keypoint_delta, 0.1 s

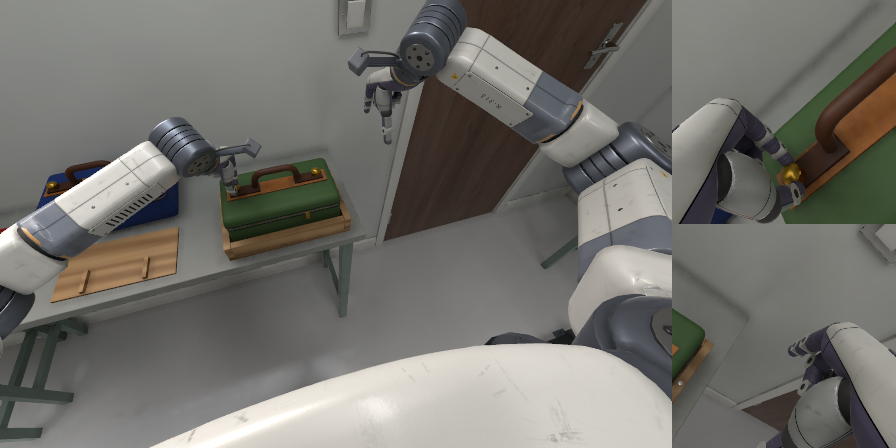R 89 349 529, 0 100 0, -30 0 96, 72, tips 15 -12 123, 16 105 124, 6 44 74, -10 40 66, -22 39 60. L -243 473 460, 0 100 0, 15 0 -99, 8, tips 15 -30 125, 15 -61 126, 7 -45 63, -10 -42 56, -22 -42 51. Base. Camera 633, 0 81 59, 100 0 0

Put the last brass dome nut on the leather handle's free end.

R500500500499500505502500496t500500500i500500500m500500500r500499500l501500500 L500502500499501508501501492t502485496i502515496m500500500r500500500l500500500 B500500500
